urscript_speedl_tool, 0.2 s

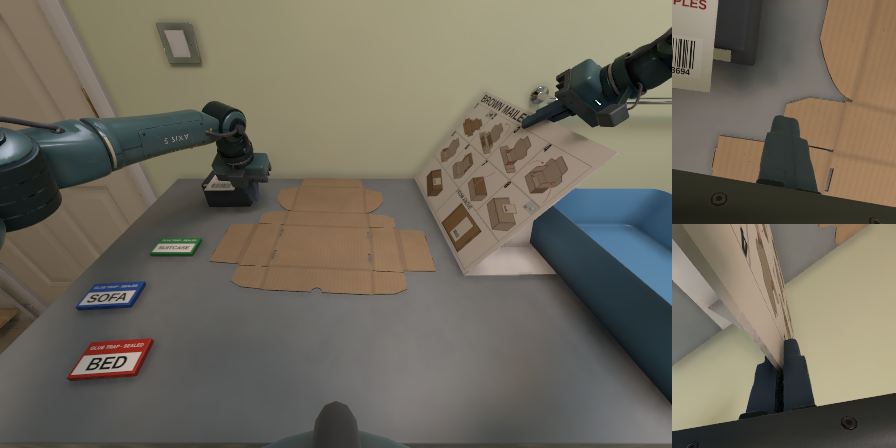R 400 164 550, -38 68 63, -88 -48 0, 3. L -204 343 561, 1 95 32, 100 1 -6, 0. Base. Head 0 38. Camera 417, 0 61 79, 100 0 0

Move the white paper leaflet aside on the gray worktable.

speedl(in_tool([-0.005, 0.003, -0.006, 0.00, 0.03, 0.03]), a=5) # right
rq_move(254) # right
speedl(in_tool([0.000, 0.000, 0.000, 0.00, 0.00, 0.00]), a=5) # left
rq_move(255) # left
set_base([0.000, 0.000, 0.00])
set_head([0.00, 0.00])
